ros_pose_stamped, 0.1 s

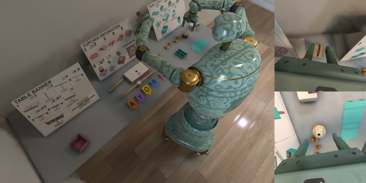R 597 -275 106, -1 1 -100, -96 -29 0, 80. L 753 117 161, 61 -11 -78, -17 -99 1, 36. Base. Camera -187 766 1096, 43 -28 -86, -55 -83 0
right_pose: {position: {x: 0.5972, y: -0.2749, z: 0.1055}, orientation: {x: -0.804, y: 0.595, z: 0.004, w: 0.001}}
right_gripper: {position: 0.0804}
left_pose: {position: {x: 0.7534, y: 0.1174, z: 0.1606}, orientation: {x: 0.941, y: -0.077, z: 0.327, w: 0.031}}
left_gripper: {position: 0.0362}
base: {forward: 0.0000, left: 0.0000, turn_left: 0.000}

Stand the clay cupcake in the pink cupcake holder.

right_pose: {position: {x: 0.5984, y: -0.2754, z: 0.0992}, orientation: {x: -0.804, y: 0.595, z: 0.004, w: 0.001}}
left_pose: {position: {x: 0.7535, y: 0.1170, z: 0.1557}, orientation: {x: 0.941, y: -0.075, z: 0.327, w: 0.030}}
